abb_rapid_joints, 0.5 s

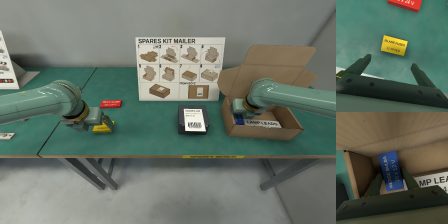R joints 94 51 -103 91 88 -69 71, 597 -318 821, 34 -3 -94, -9 -100 0, 55. L joints 90 60 -92 116 93 -90 89, 498 280 864, 25 2 -97, 7 -100 0, 110. Torso joints 266. Base. Head 0 47. Camera 176 0 1300, 68 0 -73, 0 -100 0
T_ROB_R: MoveAbsJ [93.9,51.2,-103.4,90.5,87.8,-68.6,71.5], vmax, fine, tool0;
T_ROB_R: g_MoveTo 55.1;
T_ROB_L: MoveAbsJ [90.4,60.0,-92.5,115.8,93.4,-89.7,89.4], vmax, fine, tool0;
T_ROB_L: g_MoveTo 110.0;
Set_torso [265.7];
Set_base [0.0,0.0,0.0];
Set_head [0.1,46.9];

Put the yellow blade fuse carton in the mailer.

T_ROB_R: MoveAbsJ [96.9,52.5,-102.5,92.8,91.0,-72.5,72.2], vmax, fine, tool0;
T_ROB_L: MoveAbsJ [87.6,55.1,-91.5,105.1,91.7,-85.7,82.2], vmax, fine, tool0;
Set_head [0.0,47.0];
